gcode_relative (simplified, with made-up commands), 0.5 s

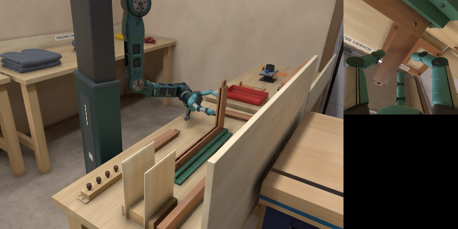R 323 -281 910, 32 -95 -1, 95 32 0, 66, tips 0 -49 153, 32 18 151, -33 19 151. Base. Camera -536 -1106 1422, 54 73 -43, 81 -58 3

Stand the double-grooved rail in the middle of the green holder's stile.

G91 G1 X49.4 Y40.4 Z-11.0 A15.9 B16.1 C11.4 S90.4
M100 (thumb) 0.0 1.3 -0.6
M100 (index) 5.5 3.4 0.2
M100 (middle) -4.4 3.4 0.2
